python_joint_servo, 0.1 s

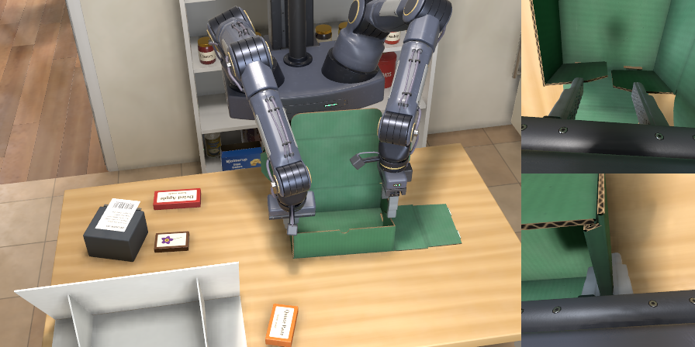R joints -9 77 -11 49 -5 78 13, 560 -122 33, -37 2 -93, -6 -100 0, 9. L joints -1 63 13 66 -36 61 -66, 594 116 89, -2 -1 -100, -100 7 2, 59. Torso joints 590. Base. Camera 1828 -299 1218, -78 7 -62, 13 99 -5
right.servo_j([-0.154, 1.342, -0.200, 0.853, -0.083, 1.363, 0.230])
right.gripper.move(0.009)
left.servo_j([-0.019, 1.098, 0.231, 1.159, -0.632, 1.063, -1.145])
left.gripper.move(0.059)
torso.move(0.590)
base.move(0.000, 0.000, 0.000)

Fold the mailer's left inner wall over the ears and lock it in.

right.servo_j([-0.153, 1.332, -0.199, 0.857, -0.082, 1.370, 0.226])
right.gripper.move(0.000)
left.servo_j([-0.015, 1.127, 0.226, 1.137, -0.631, 1.072, -1.150])
left.gripper.move(0.060)
